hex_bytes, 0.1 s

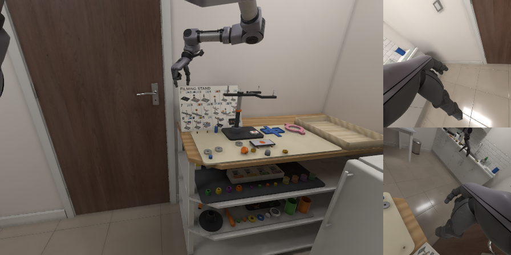R -53 154 981, 7 100 -5, -78 2 -63, 44, tips 15 6 124, 24 85 125, 5 43 74, -11 40 66, -27 38 59. L -710 199 403, 0 100 0, 83 0 -55, 96, tips 15 12 123, 26 -105 124, 5 -106 125, -16 -106 122, -40 -102 103. Base. Camera 471, 0 38 92, 100 -1 0

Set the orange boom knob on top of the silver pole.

9027C78FB81584F74E9EB8008008008037E07FF800800800800800800800800800800800800800800800000800800800800800800800800800800800800800800800800800800
